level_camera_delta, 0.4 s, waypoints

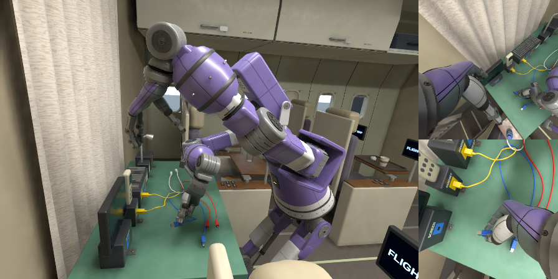R -78 491 637, -34 65 -68, -12 69 71, 0, tips 7 36 124, 16 57 126, 7 45 63, -10 43 56. L -117 154 529, 35 93 13, 93 -34 -11, 96, tips 15 12 123, 21 -106 124, 4 -106 125, -13 -107 122. Base. Camera 569, 2 29 96, 100 -6 0

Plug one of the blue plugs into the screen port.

R528504536550503509499t505508498i501492498m500500500r500499501 L500500500
